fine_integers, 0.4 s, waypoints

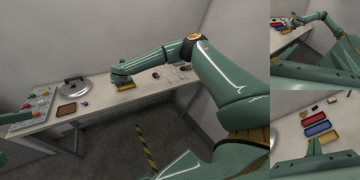R 639 -178 86, 63 -21 -75, -31 -95 0, 2. L 344 137 287, 4 -96 -29, -94 -13 32, 110. Camera 179 -38 463, 63 -33 -70, -47 -89 0
63929,-17842,8644,27972,-4450,10678,155,34412,13654,28683,16187,-11035,8632,11000

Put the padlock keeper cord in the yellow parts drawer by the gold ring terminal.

63771,-23415,5076,27943,-4565,10704,406,34383,13616,28677,16183,-11042,8638,11000
